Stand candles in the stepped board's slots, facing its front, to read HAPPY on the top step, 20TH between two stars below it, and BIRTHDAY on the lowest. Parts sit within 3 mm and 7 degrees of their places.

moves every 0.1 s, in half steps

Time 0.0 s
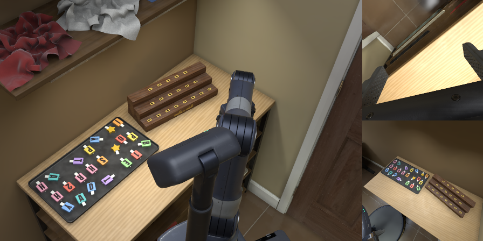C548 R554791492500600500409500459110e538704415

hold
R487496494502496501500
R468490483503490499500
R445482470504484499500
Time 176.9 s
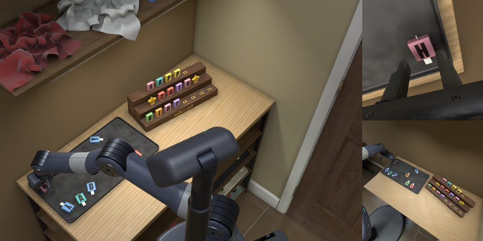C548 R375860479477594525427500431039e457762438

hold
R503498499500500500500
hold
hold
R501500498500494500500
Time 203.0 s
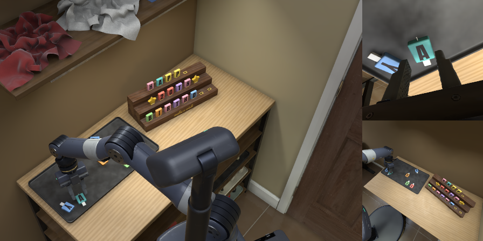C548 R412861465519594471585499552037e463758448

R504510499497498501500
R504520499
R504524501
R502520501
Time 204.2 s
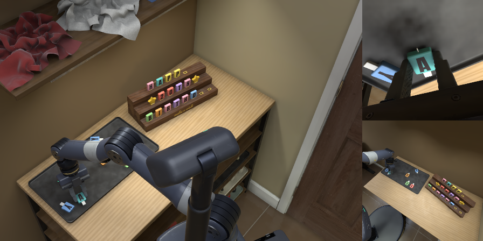C548 R412864465518594471585501553031e462761449

R508470503499518497500
R514472509499536497500
R524474521496554494500
R536472531494568492500
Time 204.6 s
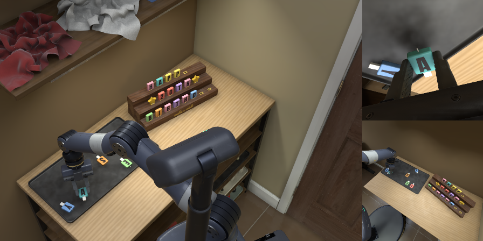C548 R416859469511593464597498524031e466756451

R548472544491578490500
R556472551489584488500
R563476558488588485500
R564478558486586485500
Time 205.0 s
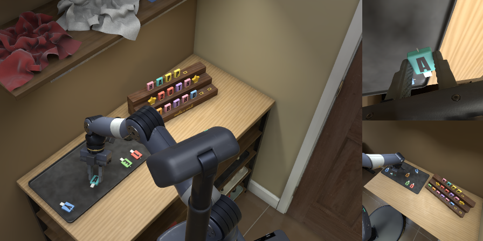C548 R428854480493589455592488462031e478748460

R564480560486584487500
R565480563484584486500
R567482563482584485500
R569482564479584486500
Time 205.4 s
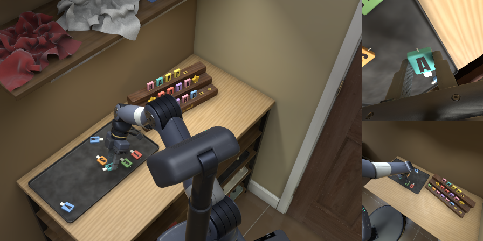C548 R442850494473585454549471417031e492743468

R569484564479584486500
R568484566477584488500
R570486567476584490500
R572486567475584491500
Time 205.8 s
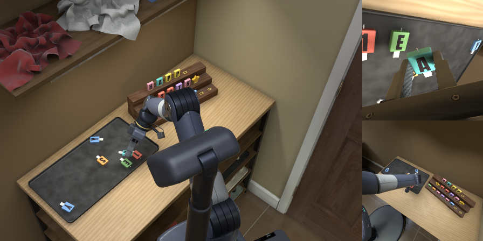C548 R457847509452580464488453412031e506740474

R571486569472582495500
R573486572470584496500
R574488574469584498500
R576488575468582500500
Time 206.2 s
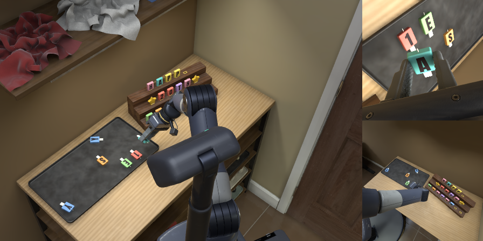C548 R473844525436575481441437449031e520739478

R576490575467582503500
R574490579466582505500
R578490580465582509500
R577490582466580512500
